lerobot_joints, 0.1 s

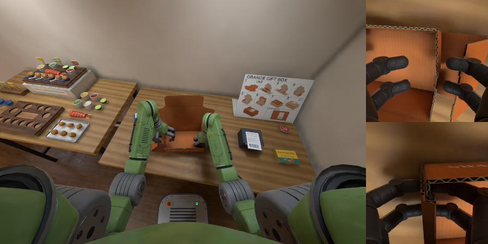R joints -9 -26 67 62 136 131 52, 436 -124 873, -4 5 -100, 0 100 5, 6, tips 19 -12 127, 18 10 126, -18 10 127, -18 -12 127. L joints -6 -25 76 60 134 148 42, 443 101 947, -7 -22 -97, -3 98 -22, 46, tips 18 31 130, 18 -31 130, -18 -31 131, -18 30 130. Torso joints 761. Base. Head 0 54. Camera 105 0 1597, 58 0 -81, 0 -100 0
{"right_j1.pos": -9.3, "right_j2.pos": -26.2, "right_j3.pos": 66.9, "right_j4.pos": 62.0, "right_j5.pos": 135.6, "right_j6.pos": 131.4, "right_j7.pos": 52.1, "right_grip.pos": 5, "right_thumb_x.pos": 19.0, "right_thumb_y.pos": -12.0, "right_thumb_z.pos": 127.2, "right_index_x.pos": 18.4, "right_index_y.pos": 9.7, "right_index_z.pos": 126.1, "right_middle_x.pos": -18.4, "right_middle_y.pos": 9.8, "right_middle_z.pos": 126.6, "right_ring_x.pos": -18.4, "right_ring_y.pos": -11.8, "right_ring_z.pos": 127.3, "left_j1.pos": -6.2, "left_j2.pos": -24.9, "left_j3.pos": 76.0, "left_j4.pos": 59.8, "left_j5.pos": 134.0, "left_j6.pos": 148.1, "left_j7.pos": 42.5, "left_grip.pos": 36, "left_thumb_x.pos": 18.3, "left_thumb_y.pos": 30.9, "left_thumb_z.pos": 130.4, "left_index_x.pos": 18.4, "left_index_y.pos": -30.8, "left_index_z.pos": 130.5, "left_middle_x.pos": -18.4, "left_middle_y.pos": -30.7, "left_middle_z.pos": 130.9, "left_ring_x.pos": -18.4, "left_ring_y.pos": 30.4, "left_ring_z.pos": 130.2, "t1.pos": 760.6, "forward.pos": 0.0, "left.pos": 0.0, "turn_left.pos": 0.0, "pan.pos": -0.1, "tilt.pos": 54.4}

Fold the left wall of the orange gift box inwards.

{"right_j1.pos": -9.1, "right_j2.pos": -26.2, "right_j3.pos": 66.6, "right_j4.pos": 62.1, "right_j5.pos": 136.1, "right_j6.pos": 131.1, "right_j7.pos": 52.1, "right_grip.pos": 0, "right_thumb_x.pos": 19.0, "right_thumb_y.pos": -10.0, "right_thumb_z.pos": 126.7, "right_index_x.pos": 18.4, "right_index_y.pos": 4.6, "right_index_z.pos": 124.1, "right_middle_x.pos": -18.4, "right_middle_y.pos": 3.8, "right_middle_z.pos": 123.6, "right_ring_x.pos": -18.4, "right_ring_y.pos": -1.8, "right_ring_z.pos": 120.5, "left_j1.pos": -8.7, "left_j2.pos": -26.4, "left_j3.pos": 84.1, "left_j4.pos": 56.2, "left_j5.pos": 125.0, "left_j6.pos": 152.3, "left_j7.pos": 39.2, "left_grip.pos": 36, "left_thumb_x.pos": 18.2, "left_thumb_y.pos": 31.0, "left_thumb_z.pos": 130.4, "left_index_x.pos": 18.4, "left_index_y.pos": -30.9, "left_index_z.pos": 130.4, "left_middle_x.pos": -18.4, "left_middle_y.pos": -30.3, "left_middle_z.pos": 130.6, "left_ring_x.pos": -18.4, "left_ring_y.pos": 30.4, "left_ring_z.pos": 131.2, "t1.pos": 760.5, "forward.pos": -0.1, "left.pos": 0.0, "turn_left.pos": 0.0, "pan.pos": 0.0, "tilt.pos": 54.4}
